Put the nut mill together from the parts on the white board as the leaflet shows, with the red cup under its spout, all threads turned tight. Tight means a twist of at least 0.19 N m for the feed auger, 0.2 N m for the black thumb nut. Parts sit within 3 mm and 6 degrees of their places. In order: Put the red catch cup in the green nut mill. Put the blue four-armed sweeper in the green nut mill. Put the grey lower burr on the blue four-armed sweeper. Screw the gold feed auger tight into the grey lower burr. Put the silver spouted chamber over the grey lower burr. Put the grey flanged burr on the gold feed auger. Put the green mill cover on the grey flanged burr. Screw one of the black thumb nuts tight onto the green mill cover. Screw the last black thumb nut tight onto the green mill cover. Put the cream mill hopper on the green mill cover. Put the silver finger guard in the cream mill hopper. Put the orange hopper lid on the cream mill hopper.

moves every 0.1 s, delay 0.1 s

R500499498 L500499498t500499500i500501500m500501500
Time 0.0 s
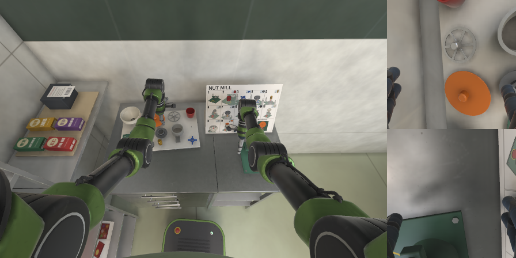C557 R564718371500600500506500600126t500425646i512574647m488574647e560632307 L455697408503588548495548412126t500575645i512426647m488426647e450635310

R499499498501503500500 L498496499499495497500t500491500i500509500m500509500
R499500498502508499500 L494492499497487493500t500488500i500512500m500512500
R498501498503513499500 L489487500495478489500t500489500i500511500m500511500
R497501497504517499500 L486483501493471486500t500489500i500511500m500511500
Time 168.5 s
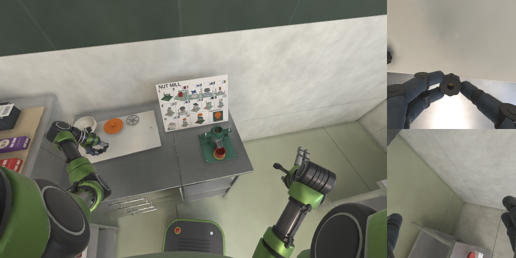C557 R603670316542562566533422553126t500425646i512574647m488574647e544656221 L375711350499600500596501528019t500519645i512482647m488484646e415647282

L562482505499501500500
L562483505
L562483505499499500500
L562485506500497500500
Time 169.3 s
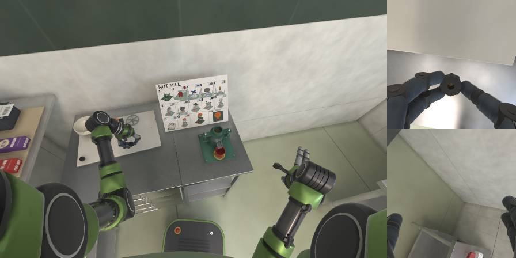C557 R603670316542562566533422553126t500425646i512574647m488574647e544656221 L420700356497600499594503533018t500519645i512483646m488485646e436656271

L562490509500491500500
L562490509501491500500
L563490509501491500500
L563489509501491500500
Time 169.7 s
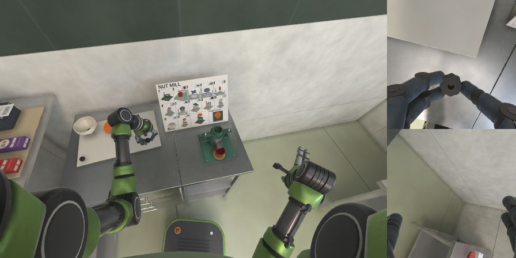C557 R603670316542562566533422553126t500425646i512574647m488574647e544656221 L442696360496600499590504543018t500519645i512483646m488485646e442657269

L563489509501491500500
L562489509501491500500
L562490509501491500500
L562490509501491500500
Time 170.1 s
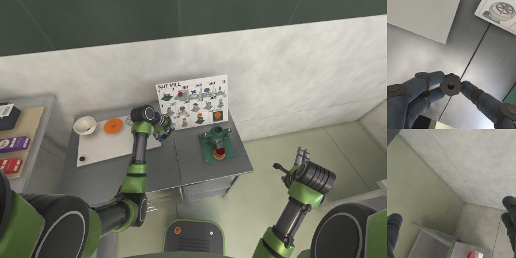C557 R603670316542562566533422553126t500425646i512574647m488574647e544656221 L464693363496600499584504553018t500519645i512483646m488485646e447657270

L562490509501491500500
L562490509501491500500
L562491509501492500500
L562493509501492500500
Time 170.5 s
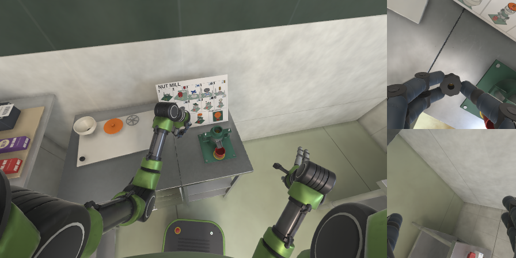C557 R603670316542562566533422553126t500425646i512574647m488574647e544656221 L487690367495600499578505563018t500519645i512483646m488485646e453655275

L559495508500492500500
L553499507501492500500
L545503506501494500500
L535506505501495500500
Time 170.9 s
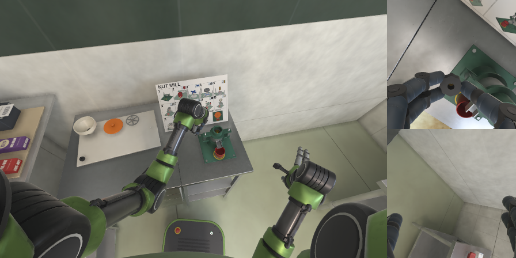C557 R603670316542562566533422553126t500425646i512574647m488574647e543656221 L507689371494600499571505570018t500519645i512483646m488485646e461651282

L526506503
L515504501
hold
hold
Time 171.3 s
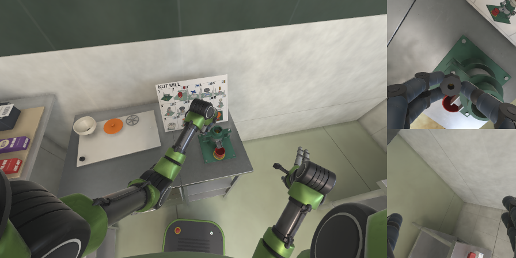C557 R603670316541562566533422553126t500425646i512574647m488574647e543656221 L516691372494600499569505572018t500519645i512483646m488485646e466649285

hold
L499499499500499500500
hold
L499500499501499499500
L499501499502500498500
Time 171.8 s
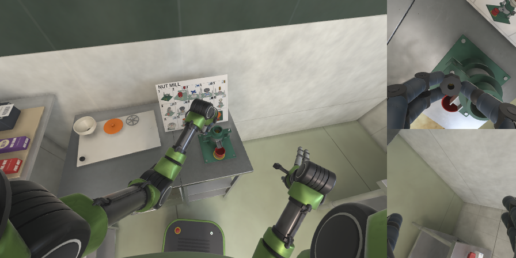C557 R603670316541562566533422553126t500425646i512574647m488574647e543656221 L516691372494600499568505573018t500519645i512483646m488485646e467649285

L498503499502500498500
L498505499
L499508499
L499510499i500512495m500507498
